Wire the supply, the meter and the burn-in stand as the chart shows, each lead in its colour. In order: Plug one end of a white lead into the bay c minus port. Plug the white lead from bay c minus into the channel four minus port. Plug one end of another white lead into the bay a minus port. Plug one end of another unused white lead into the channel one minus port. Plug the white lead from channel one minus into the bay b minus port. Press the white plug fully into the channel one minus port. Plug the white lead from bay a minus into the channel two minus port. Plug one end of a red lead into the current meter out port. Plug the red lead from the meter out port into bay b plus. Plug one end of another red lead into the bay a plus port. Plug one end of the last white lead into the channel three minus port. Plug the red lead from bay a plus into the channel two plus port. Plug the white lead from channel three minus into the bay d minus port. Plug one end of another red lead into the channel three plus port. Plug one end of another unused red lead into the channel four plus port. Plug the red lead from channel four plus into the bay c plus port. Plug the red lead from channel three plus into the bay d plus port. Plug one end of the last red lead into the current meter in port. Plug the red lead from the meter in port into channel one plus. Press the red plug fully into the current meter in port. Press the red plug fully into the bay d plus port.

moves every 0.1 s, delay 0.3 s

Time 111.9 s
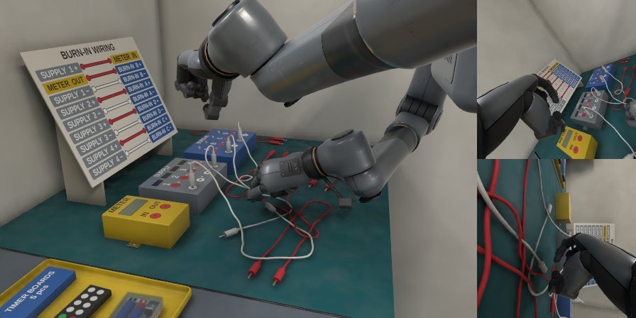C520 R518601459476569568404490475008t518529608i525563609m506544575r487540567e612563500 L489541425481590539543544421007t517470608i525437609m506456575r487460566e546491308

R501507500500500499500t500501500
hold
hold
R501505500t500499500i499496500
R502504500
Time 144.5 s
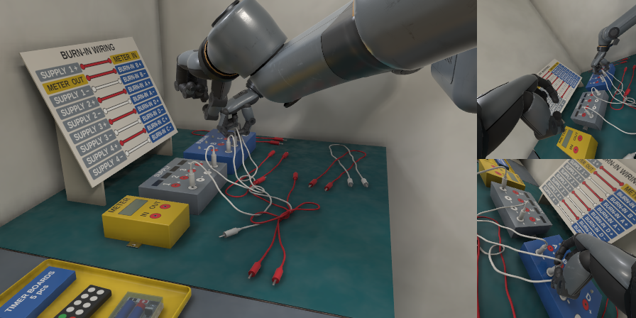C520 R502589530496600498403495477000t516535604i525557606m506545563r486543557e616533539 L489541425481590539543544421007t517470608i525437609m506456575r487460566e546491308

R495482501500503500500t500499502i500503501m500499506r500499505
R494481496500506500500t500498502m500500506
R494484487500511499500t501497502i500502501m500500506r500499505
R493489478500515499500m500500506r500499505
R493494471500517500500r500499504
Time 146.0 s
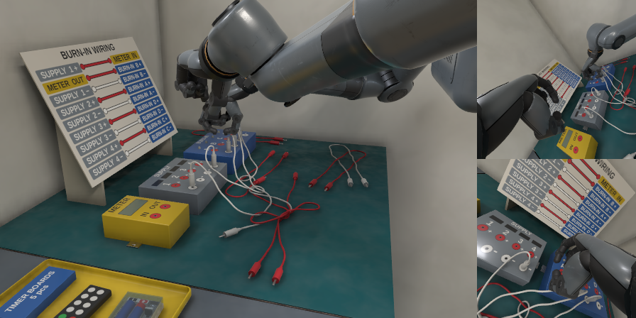C520 R493579500497600500411498545005t517531607i525561609m506544574r487540566e599550520 L489541425481590539543544421007t517470608i525437609m506456575r487460566e546491308

R499515494500504500500
R500512498
R500508500
R500504500
hold
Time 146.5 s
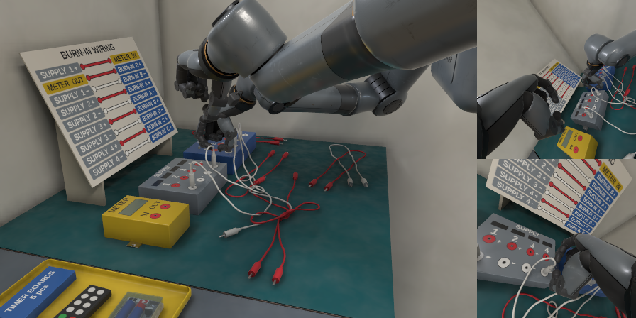C520 R491586492497600500419497559005t517531607i525561609m506544574r487540566e595554513 L489541425481590539543544421007t517470608i525437609m506456575r487460566e546491308

hold
hold
R499500500t500505500i500495500
R496500500
R496500499t500499500i500499500
Rt501505498i500496498m500500499r500500499
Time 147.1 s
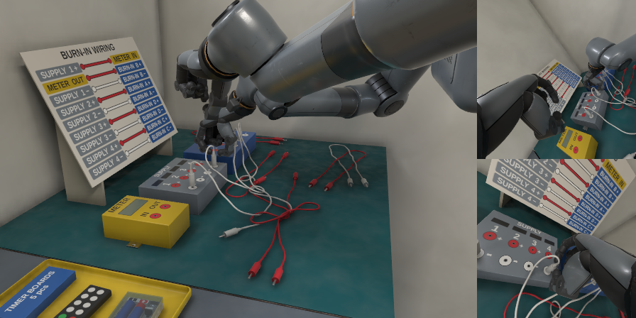C520 R491587492497600500419497559003t517532607i525560609m506544574r487540566e595554513 L489541425481590539543544421007t517470608i525437609m506456575r487460566e546491308

R499502500t502512494i499490494m500500497r500500497
R499505500t503518491i499485490
R499508501t503516492i499488493m500500497r500500497
R500511501t502512494i499492495m500500497r500500497
R500514501m500500497
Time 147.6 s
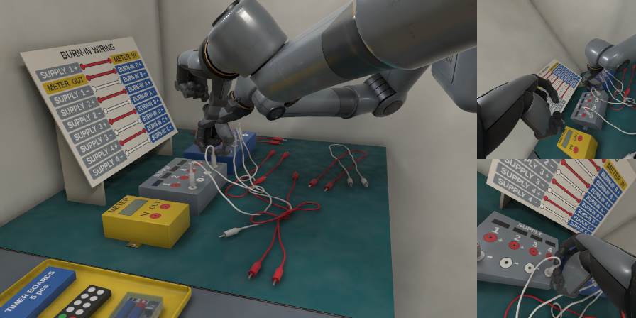C520 R490587491497600500419497559000t517535607i525555607m506544572r487540564e594554512 L489541425481590540543544421007t517470608i525437609m506456575r487460566e546491308

R501515501i499493497m500500497r500500497
R501516501t503513494i499492497m500500497
R501518501t504517492i499489495m500500497r500501497
R501519501t505519491i499488494m500500497
R501520501t505520490i499487494m500500497r500501498
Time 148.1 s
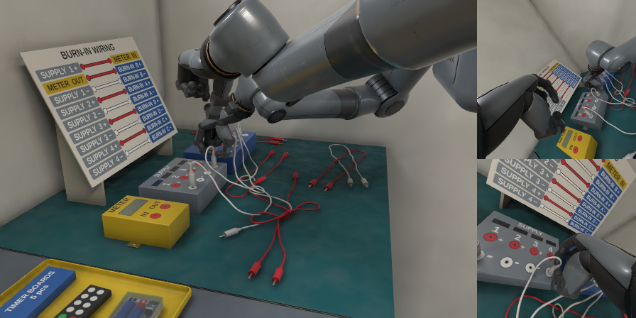C520 R490589491495600500419496559000t515534607i525555605m506544567r487540560e595554512 L490541424481590540543544421007t517470608i525437609m506456575r487460566e546491308

R501520501t506522489i499486494m500501498r500501499
R502521501t506523488i499485494r500501499
Rr500501499
Rt506524487i499484493
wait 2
R501522501
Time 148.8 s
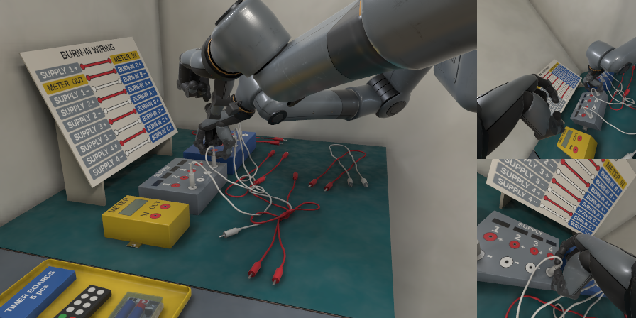C520 R490589491495600500419496559000t515533607i525555604m506545563r486543556e595554512 L490541424481590540543544421007t517470608i525437609m506456575r487460566e546491308

hold
R502523501
hold
hold
R502524502
hold
hold
R502524501
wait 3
R502512501t503513495i499492498
R503502502t501500500i500499500
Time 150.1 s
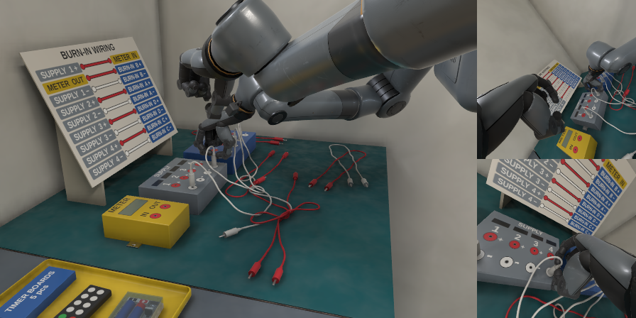C520 R490589491494600500419496559000t515533606i525555603m506545563r486543556e595555512 L490541424481590540543544421007t517470608i525437609m506456575r487460566e546491308

R502499501501500497500t500499500
R502497501t500499499i500500499
R502496500
R501495500501500500500
R500498499502500500500
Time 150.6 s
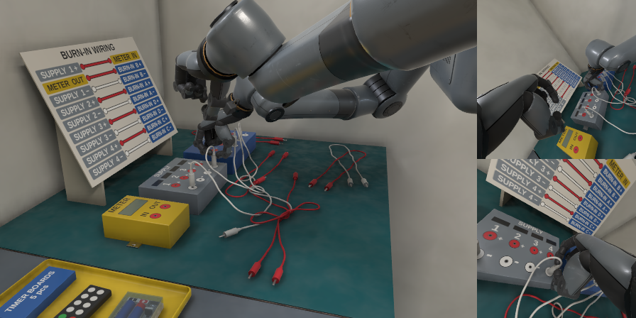C520 R490589492498600500419498559001t515533607i525555604m506545563r486543556e594555512 L489541425481590539543544421007t517470608i525437609m506456575r487460566e546491308

R500500499i500499500
hold
hold
hold
hold
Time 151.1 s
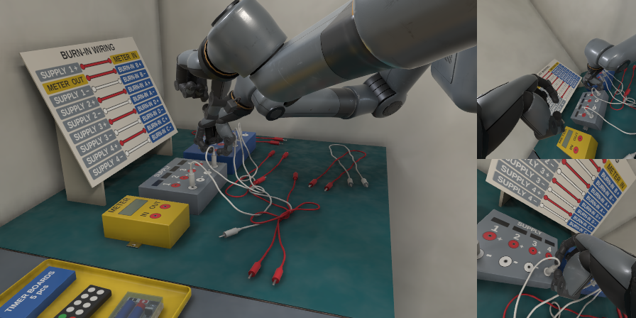C520 R490587491498600502419497559001t515533606i525555604m506545563r486543556e594554512 L489541425481590539543544421007t517470608i525437609m506456575r487460566e546491308

Rt502503501i500506505m500499512r500497510
R500500500t503503500i500504504m500499511
R499500501t503510497i499496500m500500506r500499506
R498500501t504517492i499485492m500500498r500501498
Rt500498502i500499502m500500502r500500502
R499502501t501505498i500497499m500500501r500500501
R499506501t502511495i500493496m500500498r500501498
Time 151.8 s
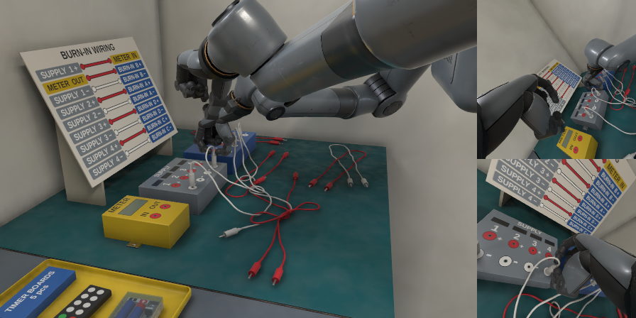C520 R490587492498600502419497559000t517537606i525556607m506544573r487540565e594554512 L489541425481590539543544421007t517470608i525437609m506456575r487460566e546491308

R500509500t502511495r500500497
R500511500t502510497i500494497m500500497r500500497
R500514501m500500497r500500497
R500517501t502510497m500500497
R500518501t502511496i499492496m500500497r500500497
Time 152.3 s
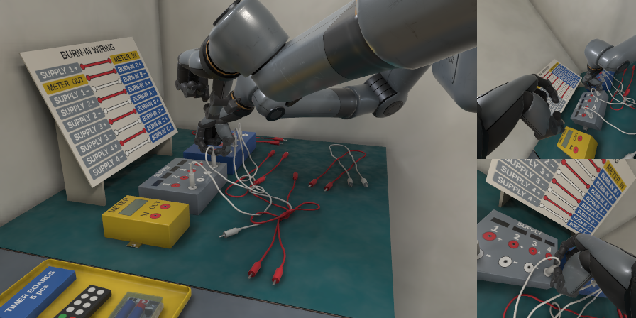C520 R490587491497600502419496559000t517537606i525555607m506544571r487541563e594554512 L490541424481590540543544421007t517470608i525437609m506456575r487460566e546491308

R500519501t502513496i499489495m500500497r500501497
R500520502t503515495i499487493m500500497
R500521502t504516494i499486492
R500522502t504517494i499485492m500501498r500501499
Rt504518493i499484491
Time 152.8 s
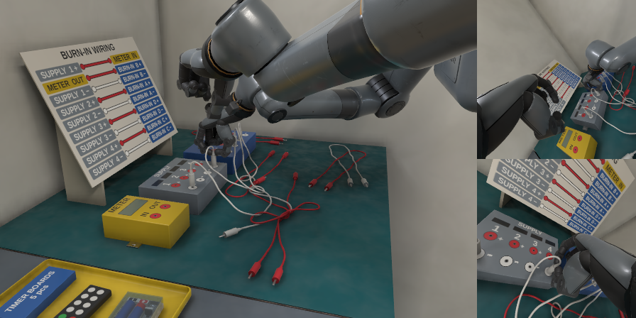C520 R490588491496600502419495559000t517537604i525556607m506544566r487541558e594555512 L490541424481590540543544421007t517470608i525437609m506456575r487460566e546491308

Rt504519493
Rt504519492i499483490
hold
hold
R500522502
R501523503
hold
R501523503500501496500
R501524503t504521491i498482489
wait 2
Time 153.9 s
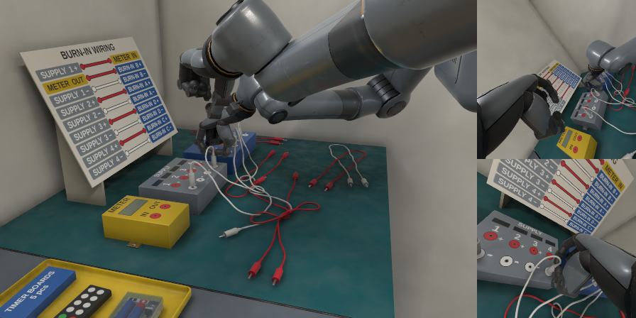C520 R490588491495600502419495559000t517537604i525557607m506545564r486543557e595555512 L490541424480590540543544421007t517470608i525437609m506456575r487460566e546491308

Ri499481489
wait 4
R502513503500500496500t502511496i499489495
R503503502t501500500i500499500
R502500502t500499500i500500499
R501499502t500499499
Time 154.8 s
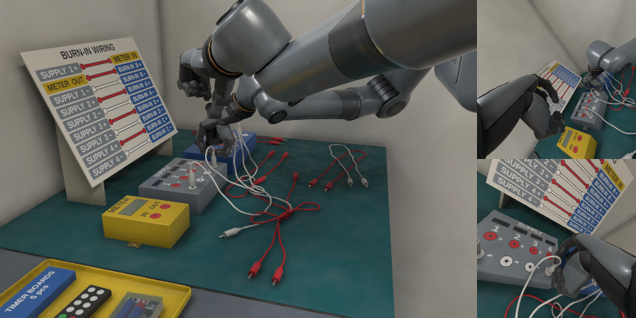C520 R490588491496600502419495559000t516537604i525557607m506545564r486543557e594555512 L490541424480590540543544421007t517470608i525437609m506456575r487460566e546491308

R501498501
R499498500i500501501m500500501
R498499500t500499501i500502501m500499504r500499503
Rm500499504r500499504
Rt500498502i500502501m500500506r500498506
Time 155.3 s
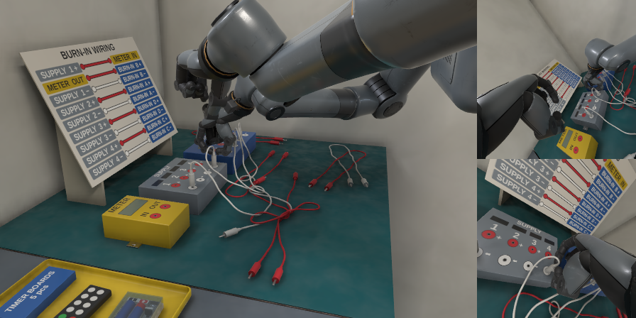C520 R491587492499600502419498559000t517537604i525557606m506545564r486543557e594555512 L489541425481590539543544421007t517470608i525437609m506456575r487460566e546491308

R500500500t500497502i500502501m500500506r500499505
Ri500502501m500500505r500499504
Rt501498501i500501501m500500504r500500503
Rt501499501
Rr500500502
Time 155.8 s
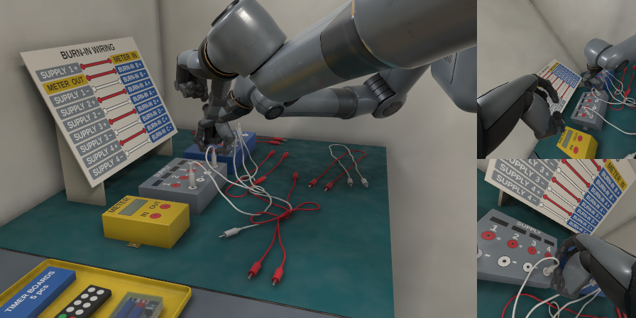C520 R490587492499600502419498559001t517534606i525560608m506544572r487541563e594554511 L489541425481590539543544421007t517470608i525437609m506456575r487460566e546491308

Rt500503501i500498501
R499500500t500502500i500498500
R498500499t501510496i499492496m500500498r500500498
R498501499t500501499i500498499m500500501r500499500
R498503500t501503499i500497499m500500499r500500499
R499506501t501503499m500500498r500500498
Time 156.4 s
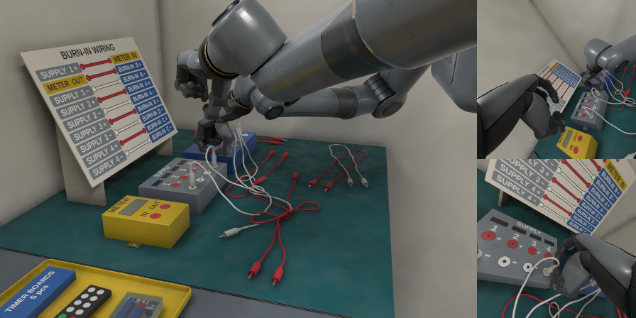C520 R490587492499600502419498559001t517534607i525558609m506544574r487540567e593554511 L489541425481590539543544421007t517470608i525437609m506456575r487460566e546491308

R499509501t501505499i500497499m500500497
R499511501t501505499m500500497r500500497
R499513501i500497499m500500497
R500516501t502506499i500496498m500500497r500501498
R500518501r500501498
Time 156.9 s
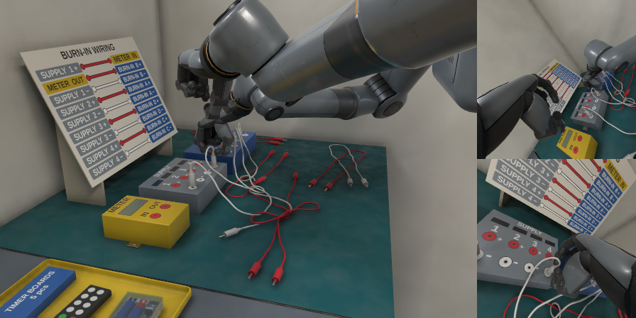C520 R490588491498600502419497559000t517536606i525555607m506544572r487540564e593555511 L490541424481590540543544421007t517470608i525437609m506456575r487460566e546491308

R500519501t502507500i499495498m500500498r500501498
R500520501t502507500i499494498
R500521501t502508500
R500522502t502509499i499493497
Ri499492497
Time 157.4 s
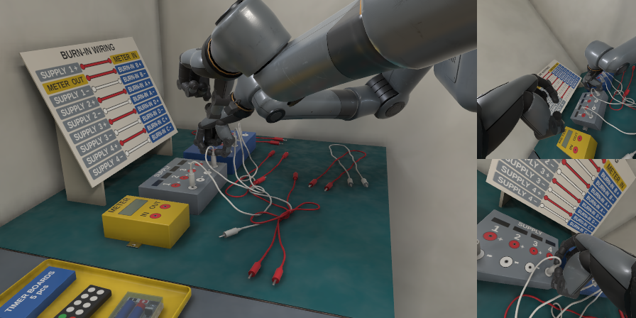C520 R490588491496600502419496559000t516536604i525555606m506544568r487541560e594555511 L490541424481590540543544421007t517470608i525437609m506456575r487460566e546491308

R500522502
Rt502510499i499491497
Rt503511499
Ri499490496
Rt503512498
hold
R501522502t503513497i499489495r500500499
R501523503
Rt503514497i499488495m500500499
R501524503
Rt504515496i499487494
hold
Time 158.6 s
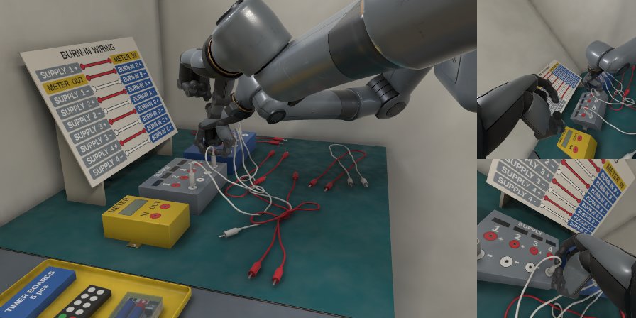C520 R490588491496600502419495559000t516536603i525556606m506544567r487541559e594555511 L490541424480590540543544421007t517470608i525437609m506456575r487460566e546491308

Rt504516495i499486493m500500499r500501499
hold
R501525503t504517495i499485493
hold
Rt504518495i499484492m500500499r500500499
Rt504519494
Ri498483491
hold
R501523503t504515495i499486493
R502513502t501505499i500495498
R503502502t500501500i500499500
R502499502500500497500t500500499
R501498502
